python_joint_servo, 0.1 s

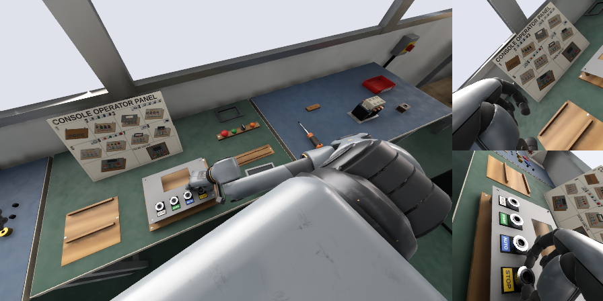R joints 9 57 -67 126 7 -42 36, 359 -77 57, 1 0 -100, 69 73 1, 12, tips 15 27 107, 26 65 109, 6 45 63, -14 42 57. L joints 49 129 -72 138 109 -22 -9, 420 393 291, 0 0 -100, -91 42 0, 19, tips 18 -21 108, 26 -70 109, 6 -44 75, -13 -40 67. Torso joints 824. Base. Head -33 57. Camera 109 -38 715, 45 -29 -84, -54 -84 0
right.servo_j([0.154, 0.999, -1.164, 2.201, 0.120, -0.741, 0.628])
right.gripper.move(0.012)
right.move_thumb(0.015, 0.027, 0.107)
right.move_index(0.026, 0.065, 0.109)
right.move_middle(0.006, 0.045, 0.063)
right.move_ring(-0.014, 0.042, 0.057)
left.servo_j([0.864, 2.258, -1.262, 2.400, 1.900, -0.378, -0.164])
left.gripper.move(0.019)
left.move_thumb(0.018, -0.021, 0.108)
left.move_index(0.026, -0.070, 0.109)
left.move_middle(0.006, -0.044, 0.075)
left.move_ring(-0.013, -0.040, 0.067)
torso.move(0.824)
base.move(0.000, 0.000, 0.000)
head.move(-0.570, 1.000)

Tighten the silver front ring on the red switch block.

right.servo_j([-0.098, 0.746, -1.041, 2.161, -0.275, -1.039, 0.978])
right.gripper.move(0.000)
right.move_thumb(0.019, 0.035, 0.105)
right.move_index(0.025, 0.056, 0.104)
right.move_ring(-0.013, 0.043, 0.056)
left.servo_j([0.865, 2.257, -1.265, 2.397, 1.906, -0.378, -0.172])
left.move_thumb(0.018, -0.022, 0.108)
left.move_middle(0.006, -0.044, 0.074)
head.move(-0.569, 1.000)
